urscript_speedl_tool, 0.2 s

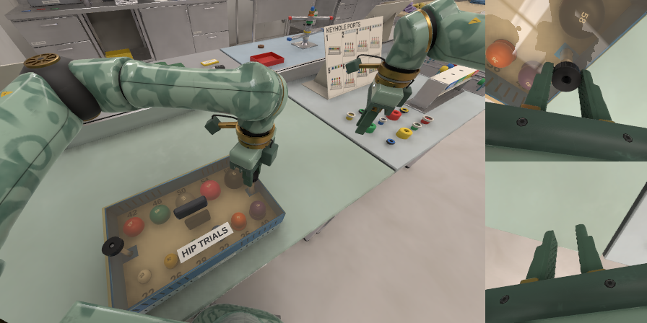R 322 295 376, 1 100 0, 46 0 89, 24. L 23 343 247, 0 100 0, 51 0 86, 31. Base. Camera 456, 0 76 65, 100 0 0

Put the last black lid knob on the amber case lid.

speedl(in_tool([0.000, 0.000, 0.000, 0.00, 0.00, 0.00]), a=5) # right
rq_move(200) # right
speedl(in_tool([0.000, 0.002, 0.015, 0.00, 0.00, 0.00]), a=5) # left
rq_move(206) # left
set_base([0.000, 0.000, 0.00])
